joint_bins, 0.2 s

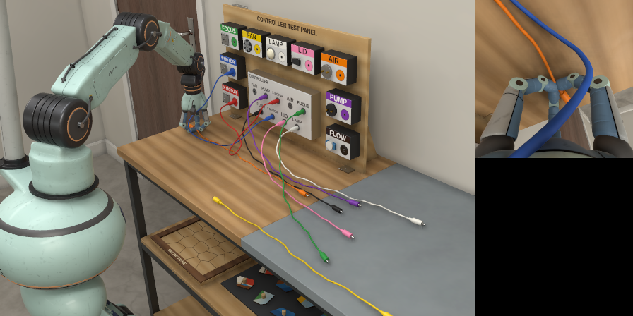R joints -28 60 62 -4 51 -83, 554 310 -2, 0 1 -100, -39 92 1, 0, tips 0 0 131, 9 7 131, -9 5 130. Torso joints 290. Base. Camera -433 -1264 828, 53 72 -45, 79 -62 -7

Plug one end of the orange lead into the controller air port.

128 128 128 128 128 128 2 128 128 128 127 128 128 129 128 127 128 128 128 128
